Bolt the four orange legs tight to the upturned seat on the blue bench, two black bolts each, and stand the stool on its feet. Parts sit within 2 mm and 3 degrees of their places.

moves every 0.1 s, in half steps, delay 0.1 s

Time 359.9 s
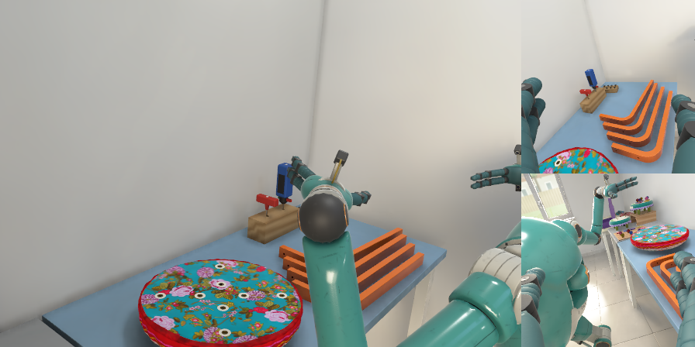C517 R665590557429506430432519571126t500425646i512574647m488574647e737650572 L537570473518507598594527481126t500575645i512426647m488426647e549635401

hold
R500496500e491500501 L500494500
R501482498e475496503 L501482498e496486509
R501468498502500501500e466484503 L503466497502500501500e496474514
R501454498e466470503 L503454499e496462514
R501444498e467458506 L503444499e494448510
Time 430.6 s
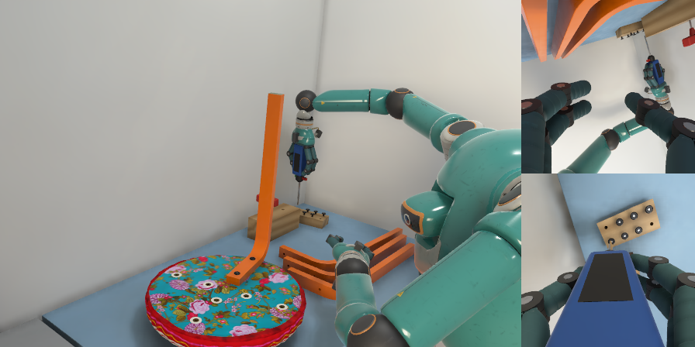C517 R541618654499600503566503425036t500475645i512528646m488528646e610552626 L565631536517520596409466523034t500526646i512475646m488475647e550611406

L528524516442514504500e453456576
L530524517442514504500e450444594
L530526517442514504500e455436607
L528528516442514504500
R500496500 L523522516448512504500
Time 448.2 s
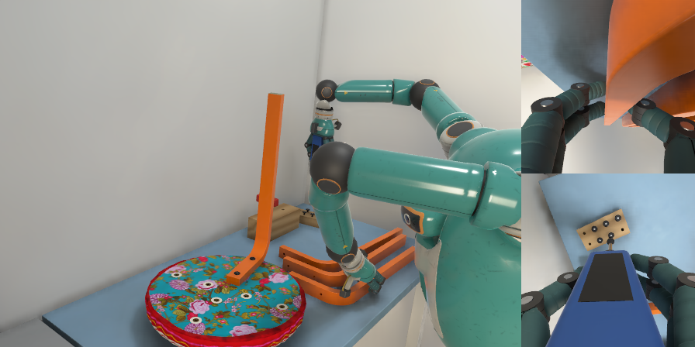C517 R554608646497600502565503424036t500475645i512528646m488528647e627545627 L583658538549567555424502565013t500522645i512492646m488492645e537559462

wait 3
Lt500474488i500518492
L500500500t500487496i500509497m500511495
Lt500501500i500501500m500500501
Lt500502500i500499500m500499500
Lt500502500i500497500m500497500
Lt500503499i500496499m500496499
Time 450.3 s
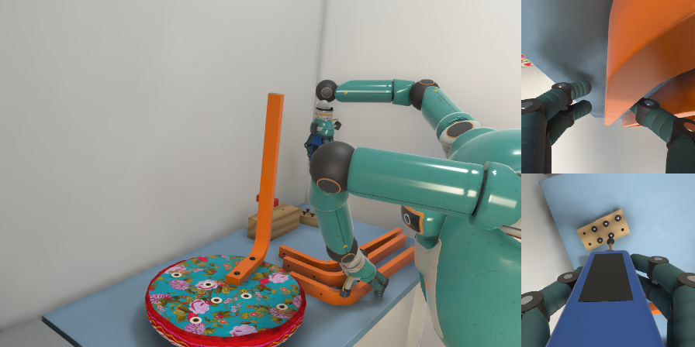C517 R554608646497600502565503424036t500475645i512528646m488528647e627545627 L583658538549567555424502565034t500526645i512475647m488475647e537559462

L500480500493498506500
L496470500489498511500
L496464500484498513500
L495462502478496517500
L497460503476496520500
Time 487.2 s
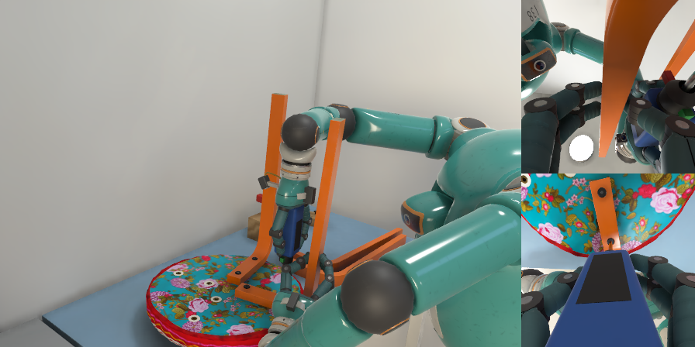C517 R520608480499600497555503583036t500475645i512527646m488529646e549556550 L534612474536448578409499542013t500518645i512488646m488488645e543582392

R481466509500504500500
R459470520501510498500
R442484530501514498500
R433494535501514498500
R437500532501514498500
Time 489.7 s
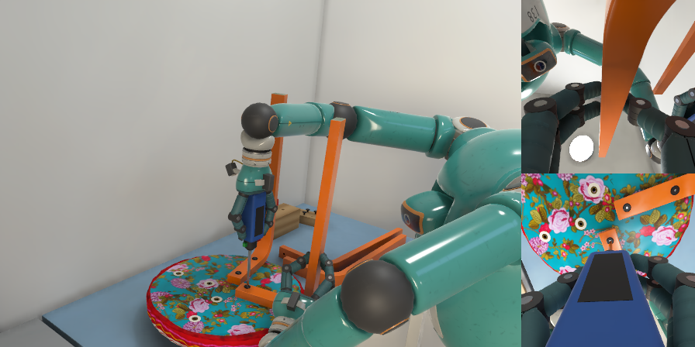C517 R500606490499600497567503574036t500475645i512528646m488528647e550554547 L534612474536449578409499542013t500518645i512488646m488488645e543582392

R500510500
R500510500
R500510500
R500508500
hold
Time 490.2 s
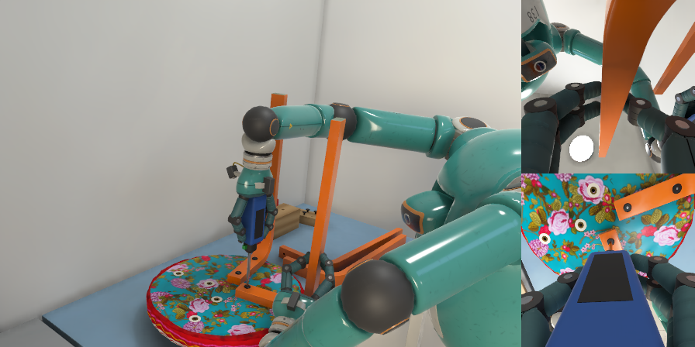C517 R500607490498600497568504573036t500475645i512528646m488528646e550555548 L535612474536449578409499542013t500518645i512488646m488488645e543582393

hold
R501510498
R501516498
R500522500
R500526500
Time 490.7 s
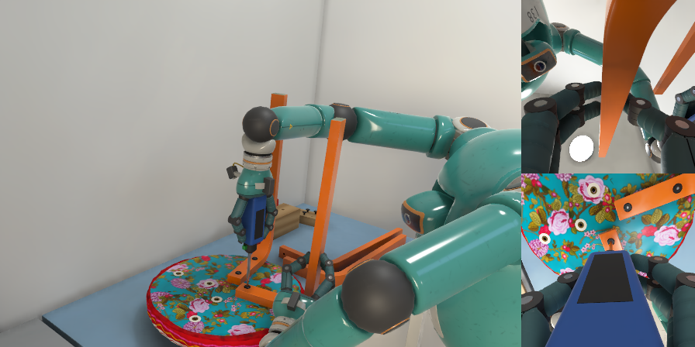C517 R501607490498600497568504573036t500475645i512528646m488528646e550555548 L535612474536449578409499542013t500518645i512488646m488488645e543582393

R500530500
R500532500
R500534500
hold
hold
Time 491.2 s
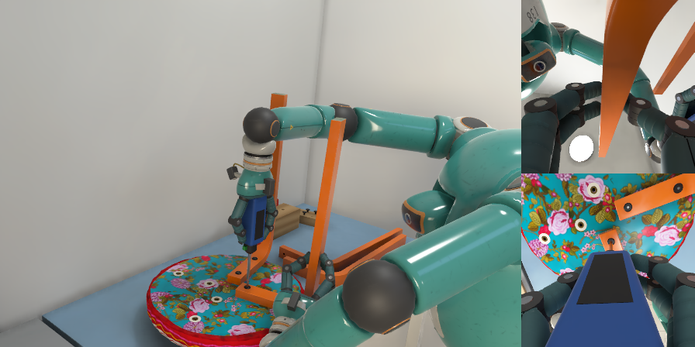C517 R501608490498600497568504573035t500475645i512528646m488528646e550555547 L535612474536448578409499542013t500518645i512488646m488488645e543582393

hold
hold
hold
hold
hold
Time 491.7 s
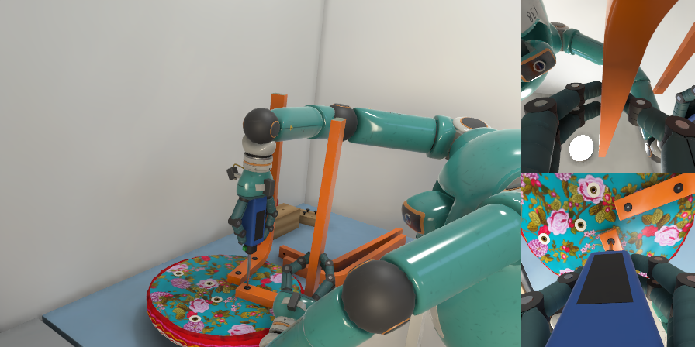C517 R501608490498600497568504573035t500475645i512528646m488528646e550555547 L535612474536448578409499542013t500518645i512488646m488488645e543583393

R499532502
hold
R499532502
hold
hold
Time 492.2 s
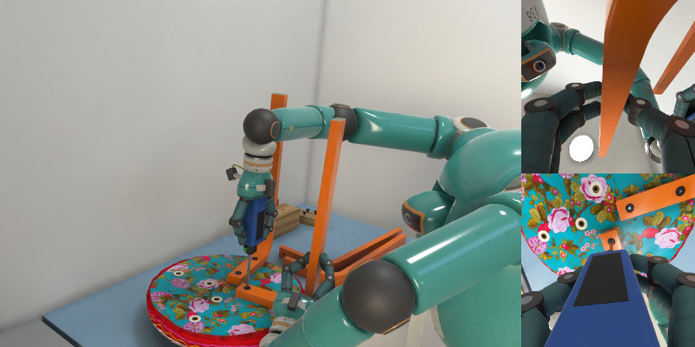C517 R501608490497600497565504576036t500475645i512527646m488529646e550555547 L535612474536448578409499542013t500518645i512488646m488488645e543582393

R499530502499506497500
R499528502499502497500
R499522502499498497500
R499516502499494497500
R499506502499490497500
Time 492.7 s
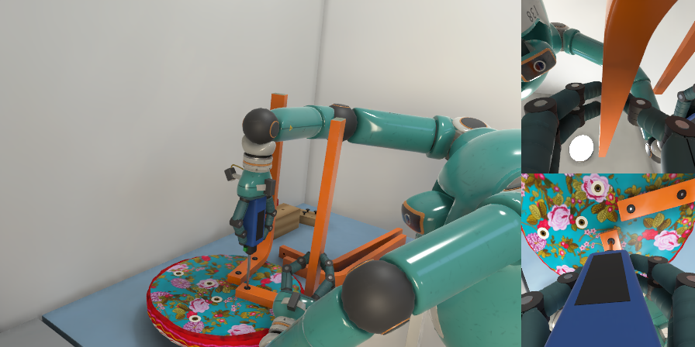C517 R501608490498600497561504579036t500475645i512527646m488529646e550555547 L535612474536448578409499542013t500518645i512488646m488488645e543582393

R499492502498490499500
R497472503
R492450508499504502500
R487436516500518504500
R479430524500530506500
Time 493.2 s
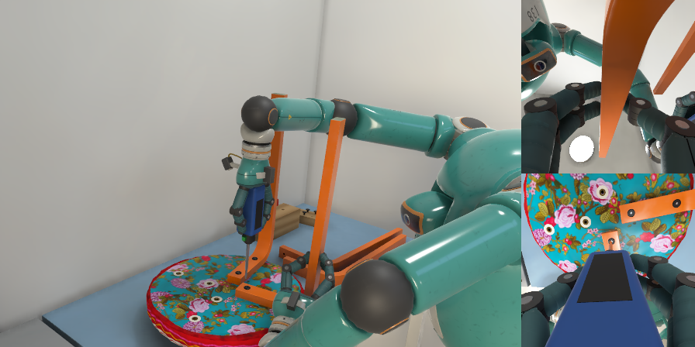C517 R499601491497600496558504581036t500475645i512528646m488528647e550552548 L534612474536449578409499542013t500518645i512488646m488488645e543582392

R472422530497538507500
R469418537497544507500
R468422551498542506500 L504500502500496500500
R470430566498536506500 L509500504500490500500
R475442585496528505500 L521500507500482500500
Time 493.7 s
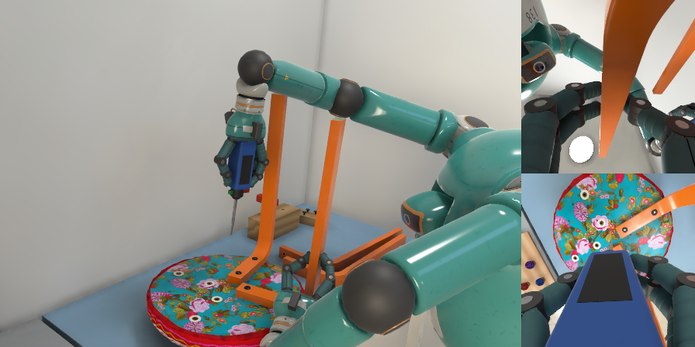C517 R491579502490599497583510555036t500475645i512528646m488528647e552540549 L535612474535449579408499540013t500518645i512488646m488488645e543582392

R477450601494522504500 L532500511500472500500
R481456613494516504500 L545500521500462500500t500473486m500522489
R482458616492512503500 L554500531502454501500
R483460619493512501500 L555500545502450501500i500519491m500520490
R485466617493512501500 L552500557500450500500
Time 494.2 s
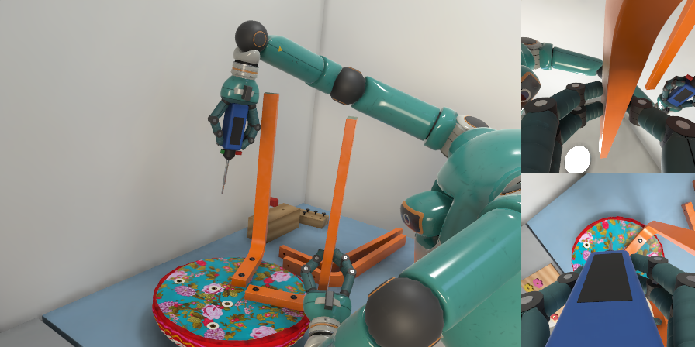C517 R485566531485599493591517539036t500475645i512528646m488528647e556534564 L544611480507449586400500508013t500519646i512489645m488490645e549583383

R498476614495514502500 L543500568500450500500e521566507
R511492613496518500500 L534500575500452500500t500471485i500518493m500518491
R530512610497524497500 L521500580499456502500
R545528606499528497500 L509500577499460502500
R559540598500530496500 L496496566500466500500
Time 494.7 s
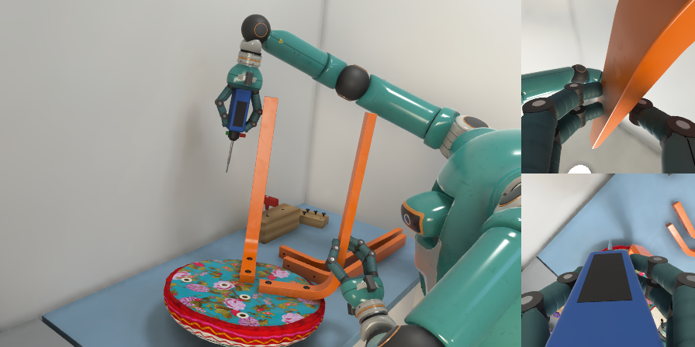C517 R488564562484598492596518521035t500475645i512527646m488528647e562534582 L553612498472450582405500467014t500520646i512488644m488489644e555601385

R567550593500532494500 L489492556503474499500t500470484i500521492m500519493e507556551
R569556590502534494500 L487488542504478500500e504540543
R569556590502534496500 L486486529503480499500
R566550595501534498500 L500500511i500524490m500519492
R565550594502532496500 Lt500472486i500526488m500520491
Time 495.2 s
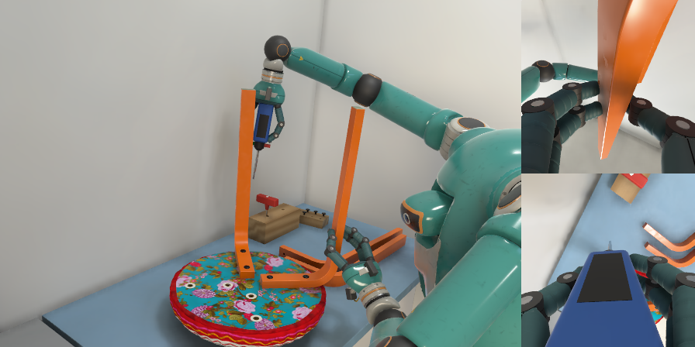C517 R506577589487599496599512491036t500475645i512527646m488528647e579541607 L551611509459450576412501453014t500518645i512485646m488489645e557613396

R564548596502532494500
R563550598500534494500
R564550596500534494500
R564548596500532496500
R564548596500532496500 L500500500499498502500
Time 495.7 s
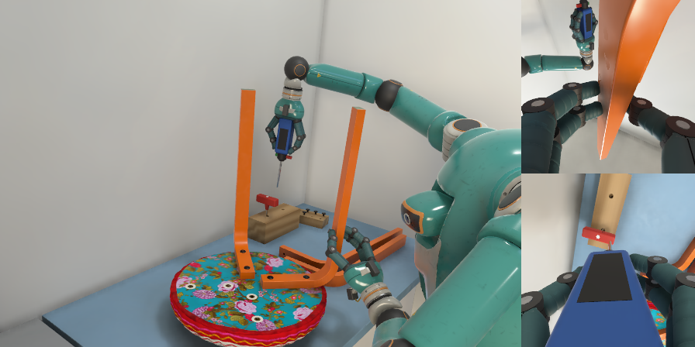C517 R524591615491600500592508461036t500475645i512527646m488528647e599546621 L551611509458450576412501452015t500519645i512485646m488489645e558615396

R564548596500532494500
R563548598500532494500
R561546597502532494500 L501500498500498500500
R561546593502530494500 Lt500473487i500526487m500521490
R558548585500528496500
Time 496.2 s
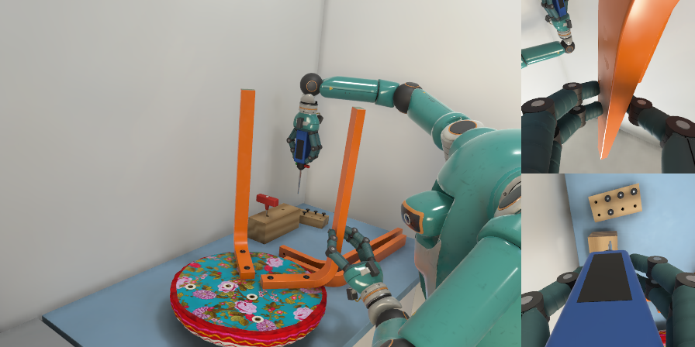C517 R541604642497600502576504435036t500475645i512527646m488528647e615547626 L551611509458450576412501452014t500519645i512485646m488489645e558615396

R545544569501524498500
R533542551501518498500
R520536530501510498500
R510530513501504498500
R501520503
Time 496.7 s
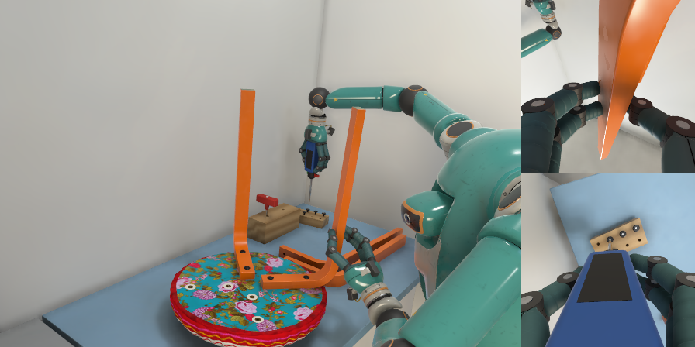C517 R551616656499600503564503423036t500475645i512527646m488528647e620549627 L551611509458450576412501452014t500519645i512486646m488489645e558615396

R500512500
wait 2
R501498498 Li500527486
hold
L501500503
L508500512500494500500
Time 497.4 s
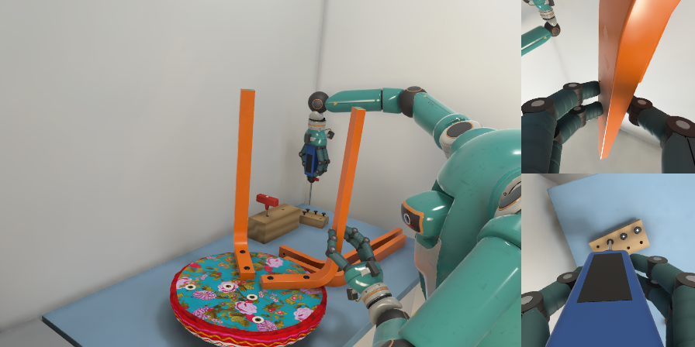C517 R551619656500600503564503423036t500475645i512527646m488528647e620550627 L551611509458450575413501452014t500519645i512486646m488489645e558615396

L515500526500488500500
L518500549500480500500
L518500571497476501500e529566581
L498500582498472499500e525558595
L475500581500472500500
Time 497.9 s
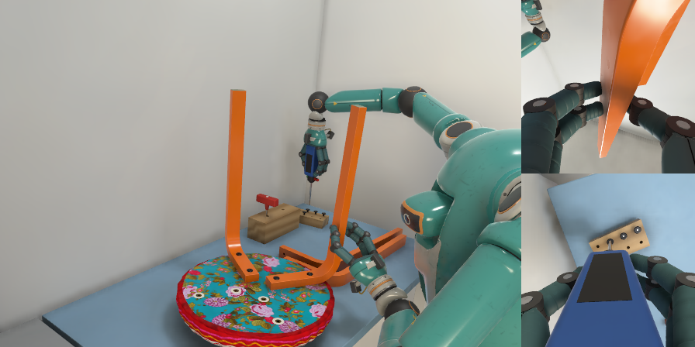C517 R551619656500600503564503423036t500475645i512527646m488528647e620550627 L553612518448450569420501440013t500519645i512488645m488490645e563625407

L450500572500474500500t500474488i500524487m500522488
L430500559498474499500
R498498499 L416500545498476499500
L409500531501478498500t500476490m500524487e486490553
L406500517501480498500e481484544
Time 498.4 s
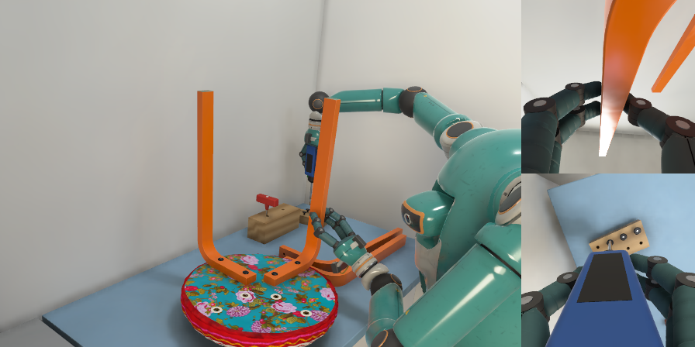C517 R552619657500600503564503423036t500475645i512527646m488528647e620550627 L540612536432450554437501422013t500517645i512488646m488487646e567632430

L411500510499482497500i500525486m500526486e483486534
L418498505501484498500e486488529
L426500499501484498500e487488525
L434500496500486500500t500478491i500526486m500527485
L445500496500490500500
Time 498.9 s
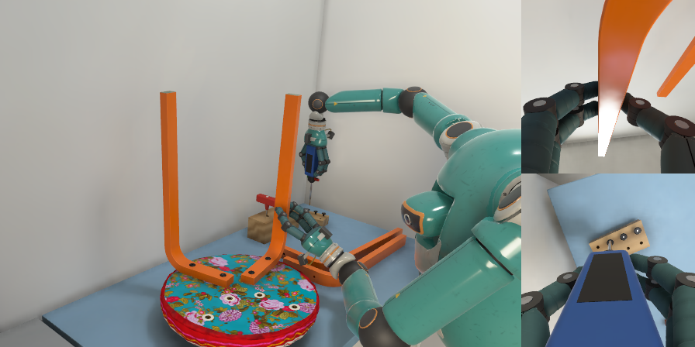C517 R552619657500600503564503423036t500475645i512527646m488528647e620550627 L518612540423451542452501413013t500517645i512487646m488487646e563629441

L457500493501492498500
L472500495
L483500493
L490500494t500479491m500528484
hold
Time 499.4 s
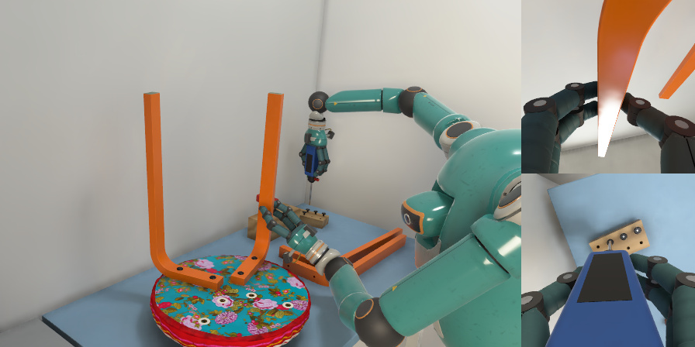C517 R552619657500600503564503423036t500475645i512527646m488528647e620550627 L510612540421452537457501410013t500517645i512488646m488487646e562627445

hold
hold
hold
L500500500500500500500
hold
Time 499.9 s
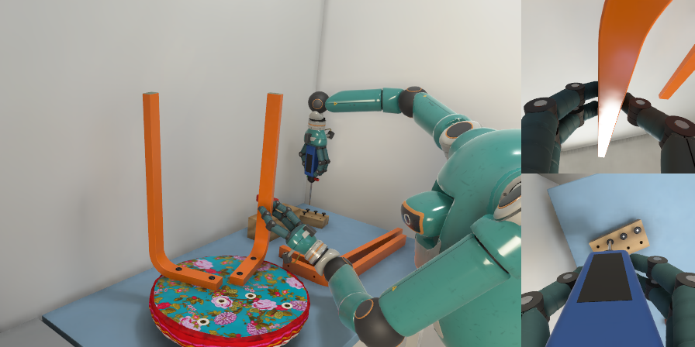C517 R552619656500600503564503423036t500475645i512527646m488528647e620550627 L510612540421452537457501409013t500517645i512488646m488487646e562627445

hold
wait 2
L497500497t500489496i500513494m500515493
Lt500499500i500501500m500501500
L495500496t500502500i500499500m500499500
Lt500503500i500498500m500498500
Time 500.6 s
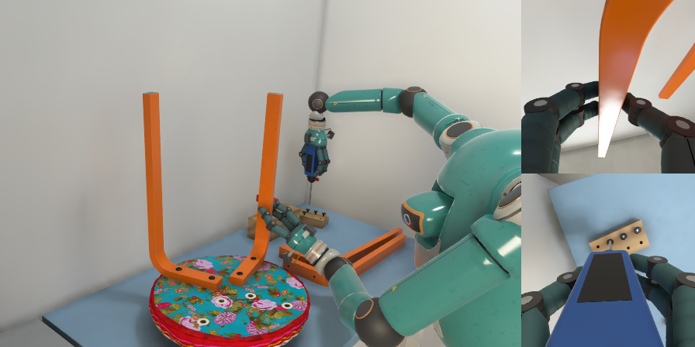C517 R552619657500600503564503423036t500475645i512527646m488528647e620550627 L510612540420452536458501409014t500518645i512487646m488486646e562627445

Lt500504499i500497499m500497499
Lt500507500i500491500m500492500
Lt500505501i500489500m500491500
Li500492500
Lt500501500m500497500
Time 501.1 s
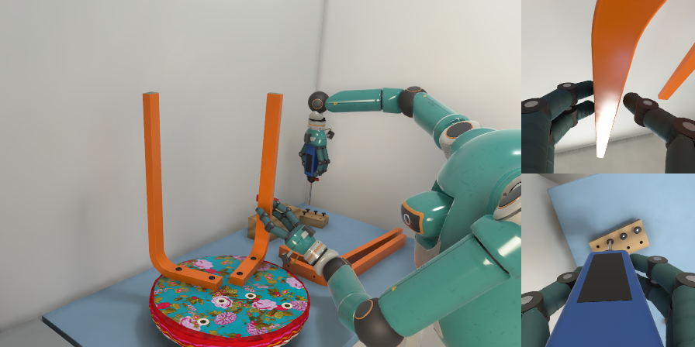C517 R551618656500600503564503423036t500475645i512527646m488528647e620550627 L509613539421452537458501409030t500525645i512478646m488478646e562627445

Li500499500
hold
hold
L503498497
L509496495
L516492492
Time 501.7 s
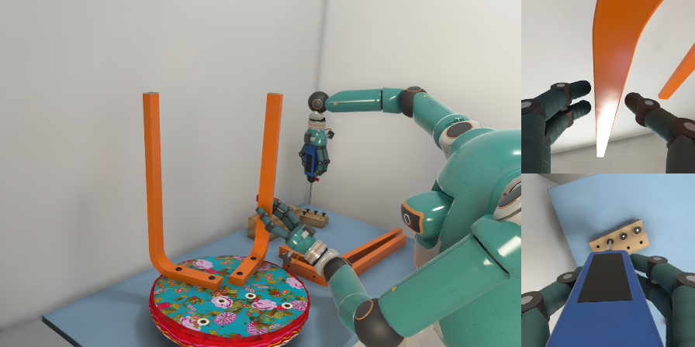C517 R551618656500600503564503423036t500475645i512527646m488528647e620550627 L510612539421452537457501410034t500526645i512475646m488475646e562627444

L527486487
L537484483498504499500
L546486484496508500500
L548492490490516498500
L545502495482526497500
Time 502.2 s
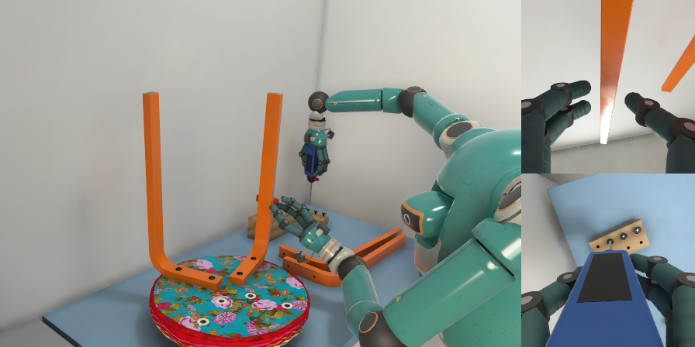C517 R551618656500600503564503423036t500475645i512527646m488528647e620550627 L519609536422453542453499412034t500526645i512475646m488475646e563629438

L542510503476534496500
L539516510472540495500e462464436
L539520514468546493500e453450441
L539522514468546493500e453442448
L539522514468546493500
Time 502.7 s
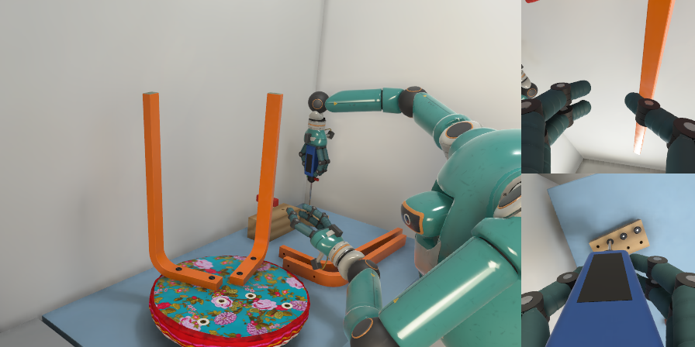C517 R551618656500600503564503423036t500475645i512527646m488528647e620550627 L531612539442471577425482437034t500526645i512475646m488475646e556623422

L537520515468546493500
L537520515466546492500
L538520518466546492500
L538522518468546493500
L538522518468546493500
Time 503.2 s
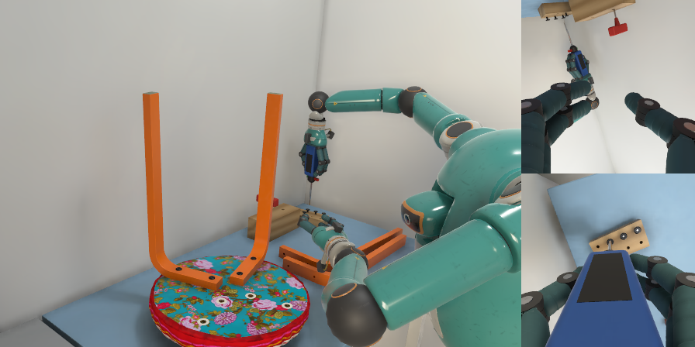C517 R551618656500600503564503423036t500475645i512527646m488528647e620550627 L543618545481500598405475482034t500526645i512475646m488475646e543604415

L540522519463542495500
L543524522460538496500
L546530524457534499500
L546536524454528502500
L548536525449524507500
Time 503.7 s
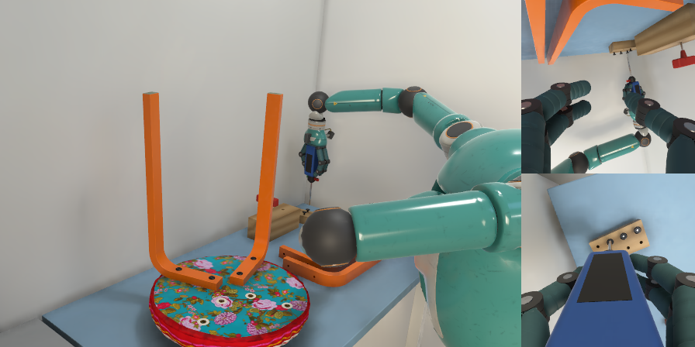C517 R551618656500600503564503423036t500475645i512527646m488528647e620550627 L557627550518535592406480526034t500526645i512475646m488475646e532578427

L549538527449522509500
Rt500529488m500475491 L549538527449520509500
L551538528446520510500
L548536525450520510500
L543532522456518507500
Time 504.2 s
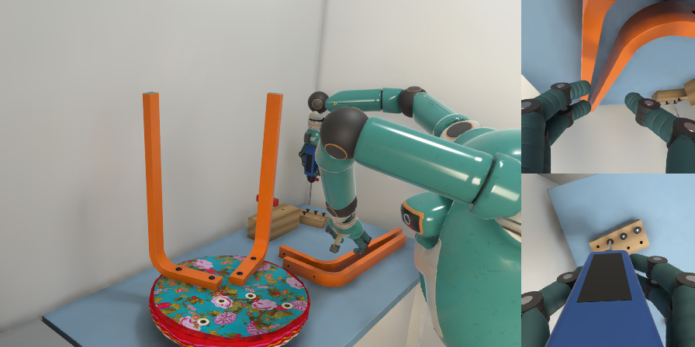C517 R551618656500600503564503423036t500475645i512527646m488528647e620550627 L572639556530575560415492553034t500526645i512475646m488475646e540544466

L534526517465512505500
L523516512478508506500
L513510505488506504500e523502527
L506502502e505504509
L502500501e499502502
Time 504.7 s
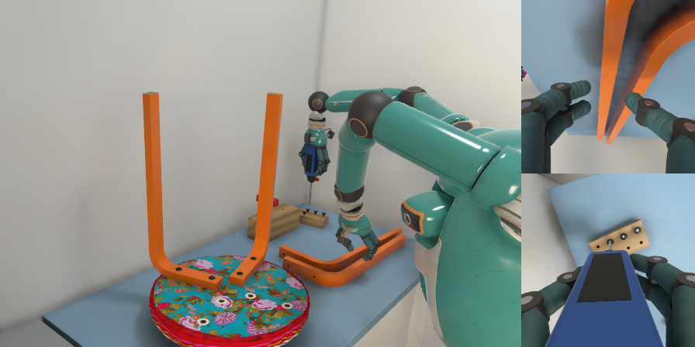C517 R552618656500600503564503423036t500475645i512527646m488528647e620550627 L580645559531587537421502561034t500526645i512475646m488475646e556539486

L500500500500500500500
hold
hold
R499500497499500502500
R497504497498500504500
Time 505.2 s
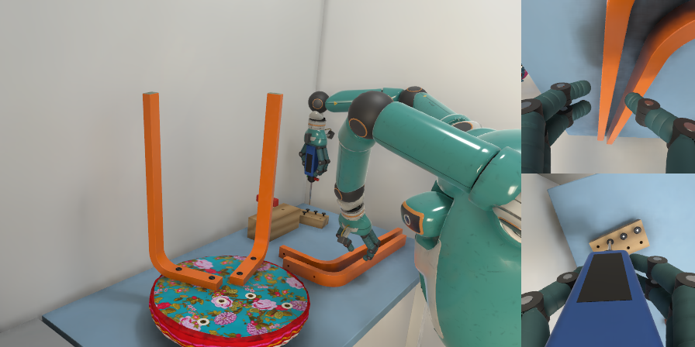C517 R551618656499600503564503423036t500475645i512527646m488528647e620550627 L580645559531587537421502561034t500526645i512475646m488475646e556539486

R499504497
R501502498499500502500
R500500500
hold
hold
hold
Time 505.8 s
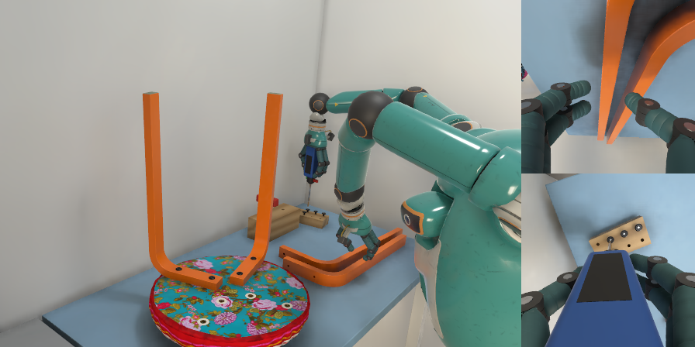C517 R551620656497600502564503423036t500475645i512527646m488528647e621551627 L580645559531587537421502561034t500526645i512475646m488475646e556539486

hold
hold
R501496498
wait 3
R500498500 L503508503
R500500500 L508516506
R500504500 L510526506
R500506500 L510532506
R500508500 L507536503
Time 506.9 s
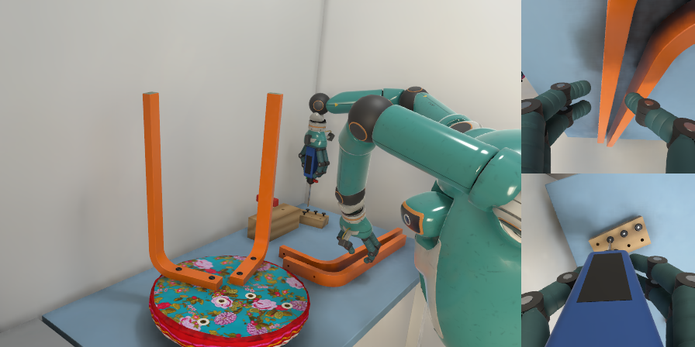C517 R551620656497600502564503423036t500475645i512527646m488528647e621551627 L581648560531587537421502561034t500526645i512475646m488475646e556541488

R500510500 L504534502
R500508500 L503530497
R500508500 L503526497
L505520498
R501504498 L503514497
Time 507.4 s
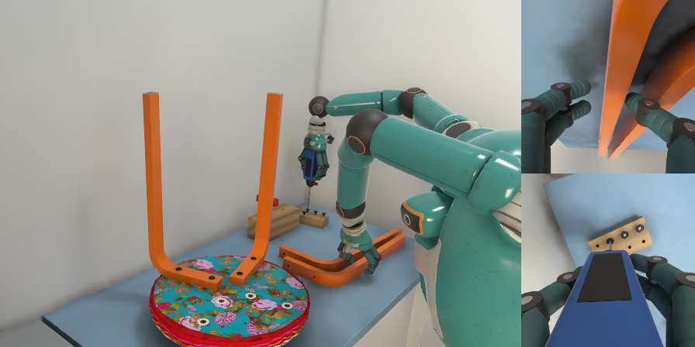C517 R551623656497600502564503423036t500475645i512527646m488528647e620551628 L582657560531587537421502561034t500526645i512475646m488475646e556549490

L501508498
R500500500
R500494500
R500486500
R500472500
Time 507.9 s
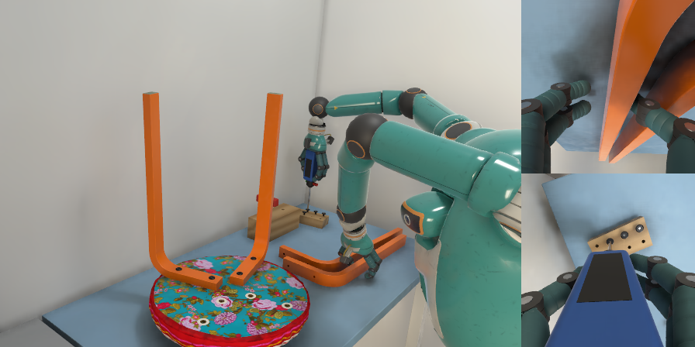C517 R551623656498600502564503423036t500475645i512527646m488527647e620551628 L583659560531587537421502561035t500526645i512475646m488475646e556550490

R500458500
R500448500
R500446500
R500456500
R500470500
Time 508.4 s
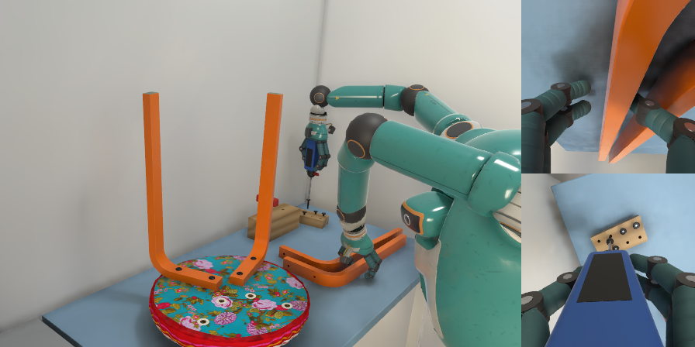C517 R551612656497600502564503423036t500475645i512527646m488527647e621549627 L583659560531587537421502561034t500526645i512475646m488475646e557550490

R500484500
hold
hold
Lt500496500i500503500m500504500
Li500504500
Lt500499500m500504500
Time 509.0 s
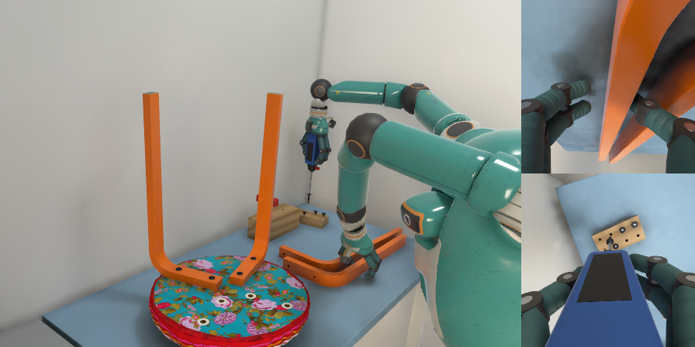C517 R551608656497600502564503423036t500475645i512527646m488527647e621548627 L583659560531587537421502561033t500526645i512475646m488475646e557550490

Lt500502500i500504500m500504500
Li500504500m500504500
Li500504500m500504500
Li500504500m500504500
Li500504500m500504500
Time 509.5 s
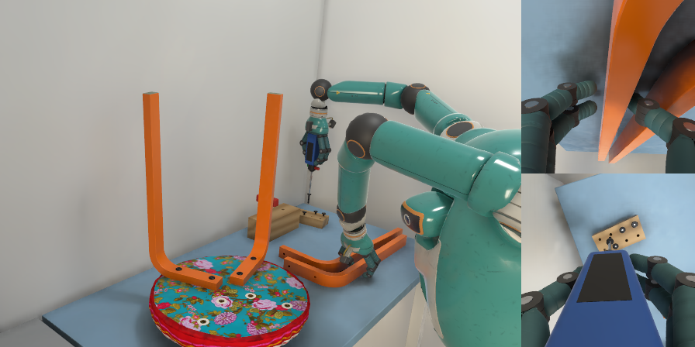C517 R551608656497600502564503423036t500475645i512527646m488527647e621548627 L583659560531587537421502561027t500526645i512481646m488482646e557550490

Li500504500m500504500
Li500504500m500504500
Li500504500m500504500
Li500504500m500504500
Li500504500m500504500
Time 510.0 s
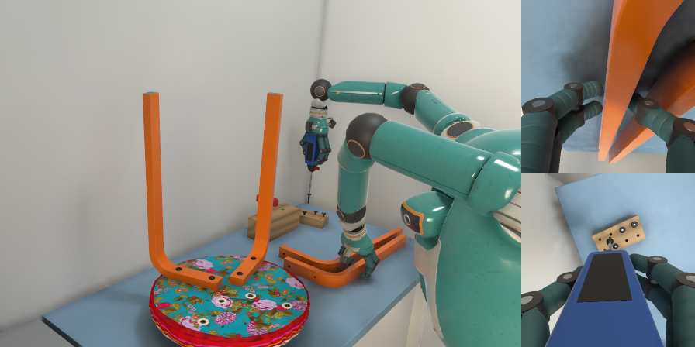C517 R551608656497600502564503423036t500475645i512527646m488527647e621548627 L583659560531587537421502561022t500526645i512487646m488487646e557550490

Li500504500m500505500
Li500504500m500499500
Li500504500
Li500505500m500498500
Lt500495499i500503499m500505499
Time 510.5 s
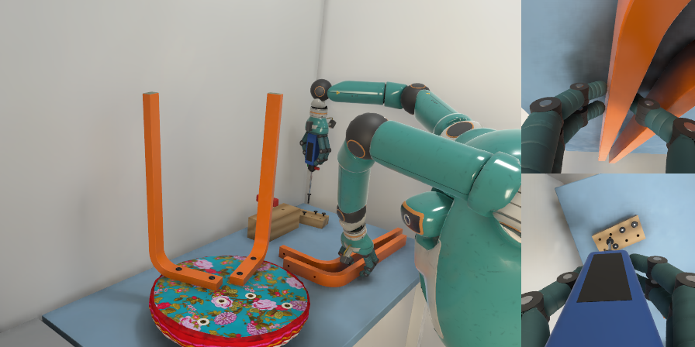C517 R551608656497600502564503423036t500475645i512527646m488527647e621548627 L583659560531587537421502561019t500526645i512491647m488489647e557550490

Lt500485495i500510495m500513495
Lt500476490i500516491m500519491
Lt500480492i500514492m500514493
Lt500480493i500515493m500515494
L500498500
L500490500
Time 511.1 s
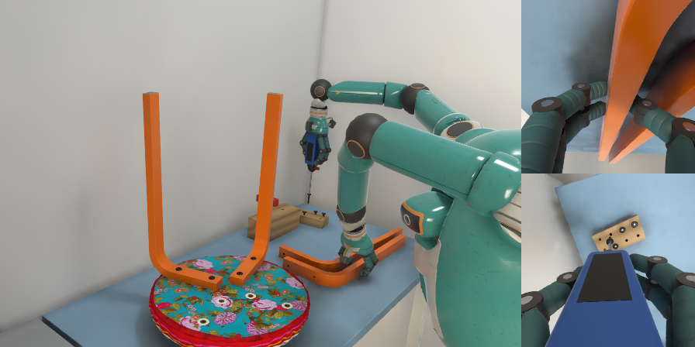C517 R551608656497600502564503423036t500475645i512527646m488527647e621548627 L583659560531587537421502561013t500523645i512493646m488493646e557550490

L500478500
L501460498
R499496497 L499444497503498499500t500479492i500516492m500516492
R495492491500498500500 L495426491510490498500t500476490i500518491m500518491
R486486481500492500500 L487412484517482496500t500473488i500520489m500520489
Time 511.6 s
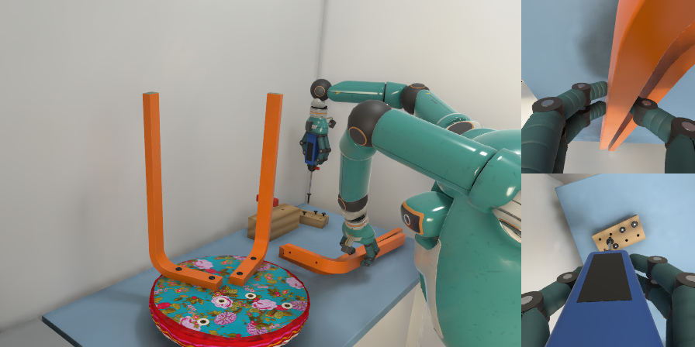C517 R551608656497600502564503423036t500475645i512527646m488527647e621548627 L583649559531587539420502560013t500523645i512493646m488493646e556543488

R472476462504484502500 L482402475525474493500t500472487m500521488
R458464445505476504500 L477398467531466489500i500521489
R445452429505470504500 L475392461538462488500i500520489
R436446419507464505500 L473392461540460488500
R434444414507462505500 L471400460541462489500
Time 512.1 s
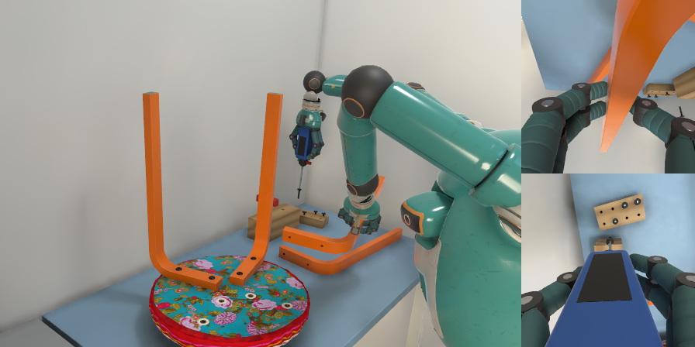C517 R540600642494600504578507438036t500475645i512527646m488527647e617548626 L576621552521570568406496533013t500523645i512494646m488493646e548526467

R434442414507462505500 L468410458544466493500e461510386
R432442413506460507500 L462424456548474499500e456544384
R432442413506460507500 L458434456553482503500e452580378
R432446413507462505500 L454450455556488506500e456616373
R431440412507462505500 L450454453560492512500e471634373
